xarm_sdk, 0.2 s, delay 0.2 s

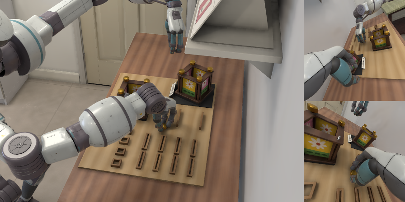R 793 219 30, -1 2 -100, 11 99 2, 18, tips 21 39 154, 34 77 155, 9 76 155. L 655 559 166, -1 -1 -100, -72 69 0, 29, tips 21 -33 153, 34 -83 155, 9 -83 154. Base. Camera 1351 -858 1114, -39 68 -62, 87 49 0
right.set_servo_cartesian([793.4, 219.3, 30.2, 178.7, -0.6, 173.9])
right.set_gripper_position(126)
right.move_thumb(20.9, 38.7, 153.6)
right.move_index(34.1, 77.0, 155.3)
right.move_middle(9.1, 76.4, 155.0)
left.set_servo_cartesian([655.0, 558.6, 166.5, -180.0, -1.1, -133.9])
left.set_gripper_position(207)
left.move_thumb(21.4, -33.5, 153.5)
left.move_index(33.7, -82.5, 155.0)
left.move_middle(9.2, -83.1, 154.1)
base.move(0.0, 0.0, 0.0)

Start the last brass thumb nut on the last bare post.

right.set_servo_cartesian([793.4, 219.5, 30.0, 178.7, -0.6, 173.9])
right.set_gripper_position(12)
right.move_thumb(21.8, 47.7, 150.8)
right.move_index(33.3, 71.4, 153.6)
right.move_middle(9.2, 72.3, 153.1)
left.set_servo_cartesian([655.1, 558.6, 166.4, -180.0, -1.1, -133.9])
left.set_gripper_position(206)
left.move_thumb(21.3, -33.6, 153.4)
left.move_index(33.7, -82.6, 155.0)
left.move_middle(8.7, -83.5, 154.1)
base.move(-0.1, 0.1, 0.0)
